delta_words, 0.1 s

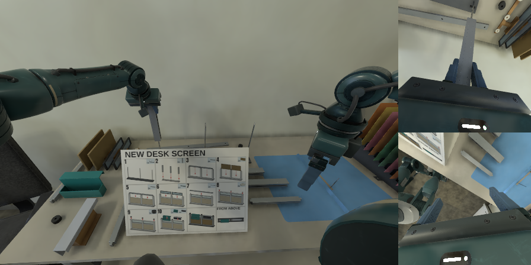R 281 286 245, 0 100 -1, 67 0 74, 110. L -200 273 550, -2 82 57, -100 0 -4, 28. Base. Head -17 35. Camera 580, 0 57 82, 100 0 0

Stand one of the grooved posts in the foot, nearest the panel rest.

R right 0 L left 1 down 38 tipaway 0 close 3 B500500500
